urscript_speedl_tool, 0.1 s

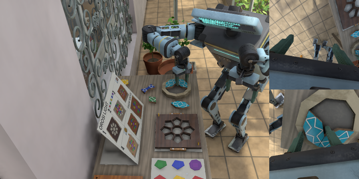R 186 1036 1276, 0 100 0, -88 0 -47, 61. L 386 806 867, 0 100 0, -69 0 72, 110. Base. Camera 1085, -7 64 76, 99 11 0

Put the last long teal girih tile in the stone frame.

speedl(in_tool([0.079, 0.069, -0.096, 0.03, -0.03, -0.50]), a=5) # right
rq_move(91) # right
speedl(in_tool([0.000, 0.000, 0.000, 0.00, 0.00, 0.00]), a=5) # left
rq_move(0) # left
set_base([0.000, 0.000, 0.00])
